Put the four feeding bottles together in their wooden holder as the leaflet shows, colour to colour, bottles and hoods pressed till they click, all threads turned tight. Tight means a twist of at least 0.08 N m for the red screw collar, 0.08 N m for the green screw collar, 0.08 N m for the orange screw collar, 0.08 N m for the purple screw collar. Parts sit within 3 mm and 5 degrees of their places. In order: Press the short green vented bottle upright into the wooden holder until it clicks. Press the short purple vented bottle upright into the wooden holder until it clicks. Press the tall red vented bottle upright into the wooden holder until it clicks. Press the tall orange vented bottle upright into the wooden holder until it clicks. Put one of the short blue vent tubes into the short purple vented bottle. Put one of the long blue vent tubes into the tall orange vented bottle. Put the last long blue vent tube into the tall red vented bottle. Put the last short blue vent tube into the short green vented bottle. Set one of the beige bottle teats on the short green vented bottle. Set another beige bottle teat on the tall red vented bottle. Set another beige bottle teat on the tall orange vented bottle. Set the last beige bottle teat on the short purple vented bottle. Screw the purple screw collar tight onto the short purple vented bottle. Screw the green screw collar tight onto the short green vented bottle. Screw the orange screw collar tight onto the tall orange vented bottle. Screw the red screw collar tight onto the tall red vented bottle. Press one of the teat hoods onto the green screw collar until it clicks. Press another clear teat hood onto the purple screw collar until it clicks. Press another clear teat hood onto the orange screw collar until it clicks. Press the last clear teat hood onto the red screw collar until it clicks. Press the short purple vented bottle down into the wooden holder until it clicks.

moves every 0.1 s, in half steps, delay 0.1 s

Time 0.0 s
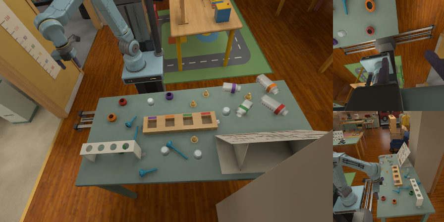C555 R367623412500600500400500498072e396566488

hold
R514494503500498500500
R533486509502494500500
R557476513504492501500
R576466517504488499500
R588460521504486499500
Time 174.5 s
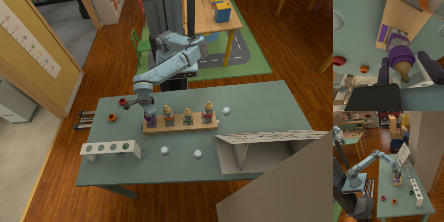C555 R446676367485598490557500418059e516626425

R499454506500494500500
R497448504502470502500
R495454495503442505500
R488458487503430507500
R483460482503426507500
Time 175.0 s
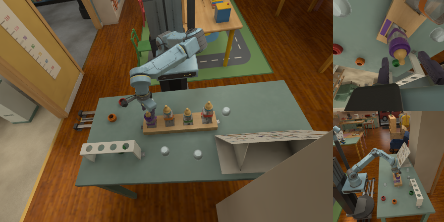C555 R445665367486598487579503438059e511613429

R478466477502426509500
R473472472500426510500
R471480470500428510500
R468486465502428513500
R468492467501430515500
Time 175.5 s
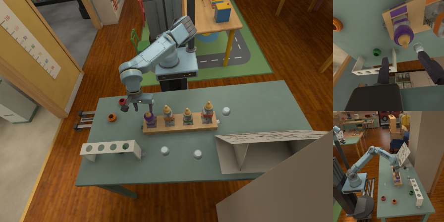C555 R438657360489597480599512504059e497603431

R468496465499428514500
R466502465499428514500
R466508467499428516500e449504488
R468512467498428518500
R472514468498430518500
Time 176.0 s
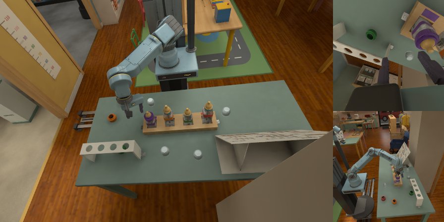C555 R430657351491596474576524561059e485602429

R471520470498430518500
R471524472498430520500
R473528472496428522500
R477530473496430522500
R478534477497430524500
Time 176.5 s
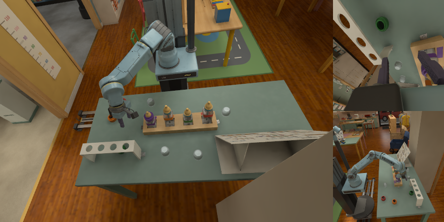C555 R422663343494594467516534593059e472604426

R482538480497432526500
R483540480495430526500
R485540483495430526500
R486542487495432527500
R490542488495434527500
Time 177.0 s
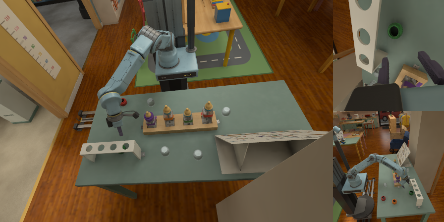C555 R416674337497591459442531575059e459608425

R492544490494434529500e472510499
R493546493494434531500e474508499
R497546495494434531500e469508502
R496544497492436531500
R498534498493448525500
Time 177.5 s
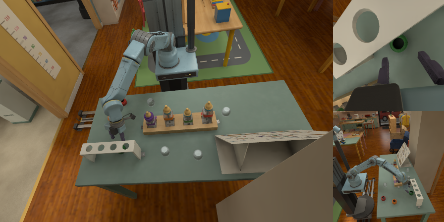C555 R414687334500588453403511522059e450611425

R502524498497464518500
R502514500498480510500
hold
hold
R500500500500500500500
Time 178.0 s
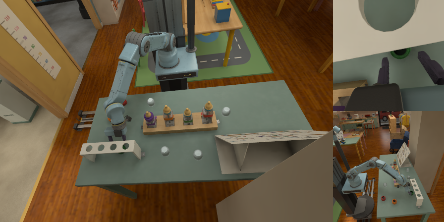C555 R414691334501587451400500498059e446611426

hold
R498504498
R498522487500500502500
R498538479
R500540478
R498530481
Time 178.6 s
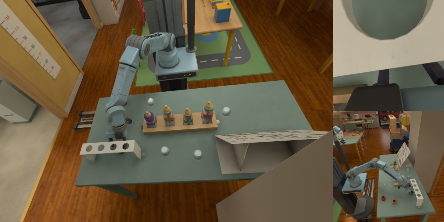C555 R414697331500587450400499498059e446617422

R496518487
R495510495
R496504499
R498502500
hold
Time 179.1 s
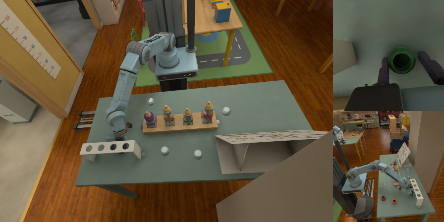C555 R413701329500587450400499498059e445621421

R500500500500500500486
hold
hold
hold
hold
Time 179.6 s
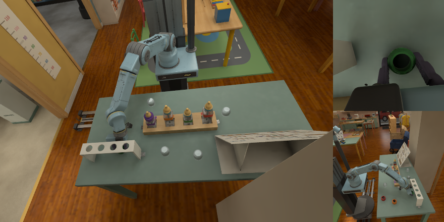C555 R413701329500587450400499498049e445621421

hold
R500500500500500500494
hold
hold
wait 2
R500484520
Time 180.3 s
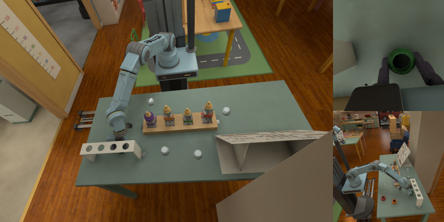C555 R413701329500587450400499498048e445621421

R502468541500498500500
R509450557500492500500
R523446562500484500500
R542434555500474500500
R561426541502468500500
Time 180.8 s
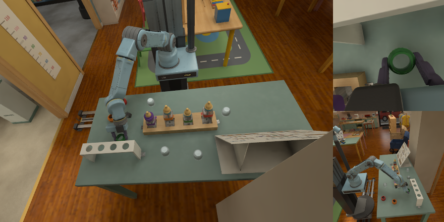C555 R416690342504586450401499489048e444606430

R573428531502466500500
R580430530500464500500
R580434528500466500500e527454538
R582436526500466500500e530460534
R586438527500464498500
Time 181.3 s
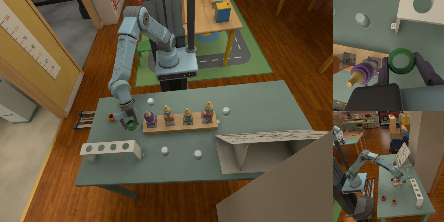C555 R437670350519587454409498458048e449591443

R584440529502466498500
R589442526500466500500
R591446526500466500500
R593448526500466500500
R595452527500466500500
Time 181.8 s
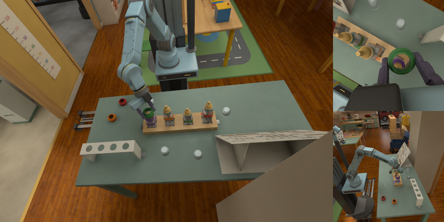C555 R464653359534587464430499429048e458581453

R597458527500466500500
R597464527502466498500
R599478528502466500500
R601496526500466500500
R589526524500466500500
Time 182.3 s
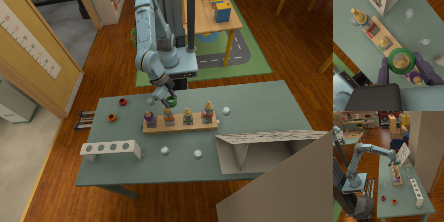C555 R491645366544587478456499410048e464578456

R568554519500468500500
R541564510500474498500
R519556506500482498500
R502530500500492500500
hold
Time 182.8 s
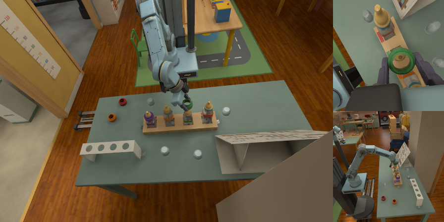C555 R501659369548587488476499403048e464582450

R500500500
hold
R500504500
R498518498
R499534496500500498500
R499548496
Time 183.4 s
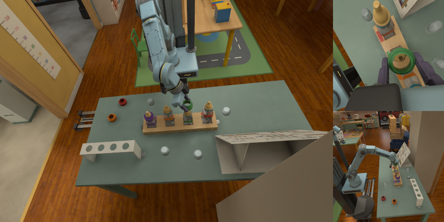C555 R501661369548587488476499403048e464583448

R500552498
R502544500e503512482
R500530502
R500518500
R498512500
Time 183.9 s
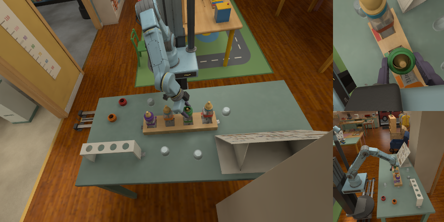C555 R501672369548587488476499403048e464587444

hold
hold
R500500500
hold
R500500500500500500510
hold
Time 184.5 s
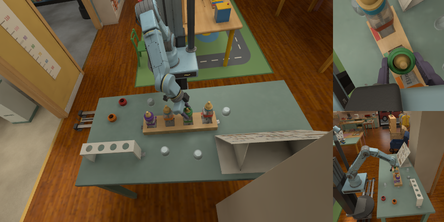C555 R501673369548587488476499403049e463587444

hold
hold
R500500500502500502500
R500500502503500515500
R501500504507498528500
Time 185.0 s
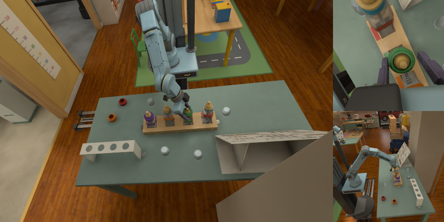C555 R501674369544589489476500403059e466586444

R501498504510498534500
R498500502509500536500
R498500502509500536500
R498502502509500536500
R498502500509500536500
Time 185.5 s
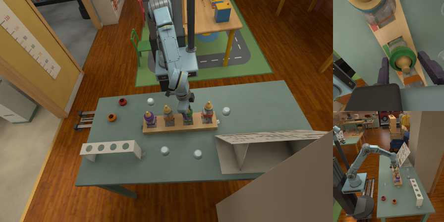C555 R501673369516599496476500403059e478586444

R498500502509500536500
R500500502510500534500
R497500504508496532500
R493500503502476521500
R487500502500452508500
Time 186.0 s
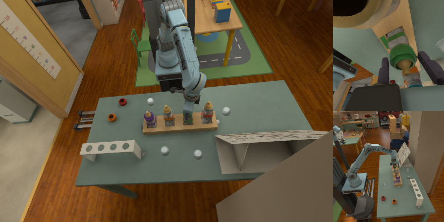C555 R500673370483599503483500401059e491590442

R480500498500428502500
R478500496500412500500
R479498494500408500500
R480500490500408500500
R483502484500408500500
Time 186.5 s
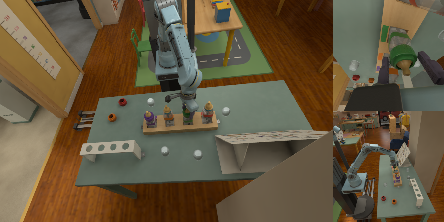C555 R494673368485598490559501419059e482586444

R485500483500408500500
R491500482500422500500
R501500484500440498500
R504500491500468498500
hold
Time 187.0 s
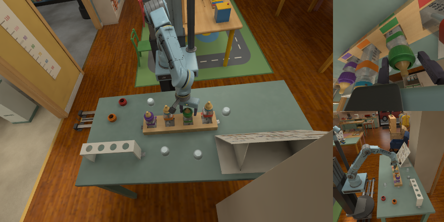C555 R493673364494598484595500470059e473587443

hold
R500500500
R500500500500500500487
hold
hold
hold
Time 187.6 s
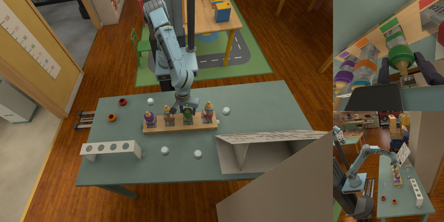C555 R493673364495598483596500471049e473587443

R500500500500502500494
hold
R500500500500504500500
R501504504500526500500
R504506511500554500500
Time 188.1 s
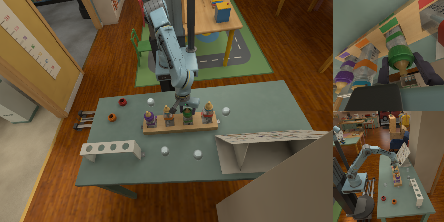C555 R493673364494598484595500469048e473587443

R509506514500580500500
R513508515500596500500
R518508514500606500500e558510497
R520508510500608500500
R522508504500610500500
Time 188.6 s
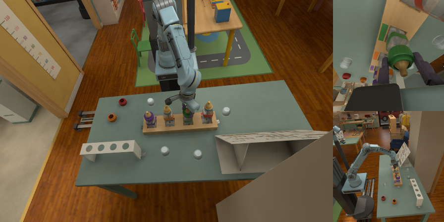C555 R496673368483598493538500407048e487588443

R522508500500608498500
R521508496500608500500
R522508492500612500500
R519506487500608498500
R516506483500608498500
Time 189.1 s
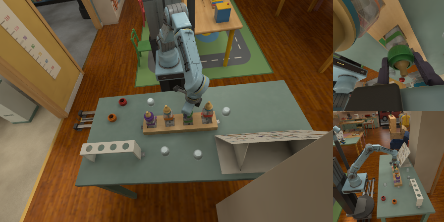C555 R502673368486598510440499420048e496595437

R512508480500612500500
R509508477500612500500
R505506476500608498500
R498506477500608498500
R494506476500610498500e510516490
